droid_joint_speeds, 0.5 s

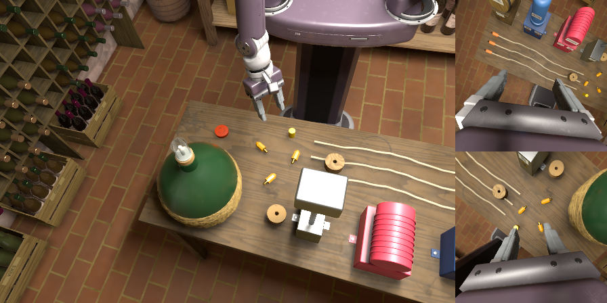R joints 0 12 34 125 110 14 26, 357 -136 239, 22 23 -95, 71 -70 0, 52. L joints 49 -5 11 129 28 30 118, 308 394 408, 36 6 -93, 17 -99 0, 94. Torso joints 811. Base. Camera 895 -21 1037, -43 -23 -88, -24 96 -13

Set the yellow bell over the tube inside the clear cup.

[-0.43, -0.49, 1.65, -1.00, 0.90, 0.05, -0.61, 0.45, 0.00, 0.07, -0.14, 0.07, 0.00, -0.01, 0.00, 0.00, -0.003, 0.000, 0.000, 0.000]
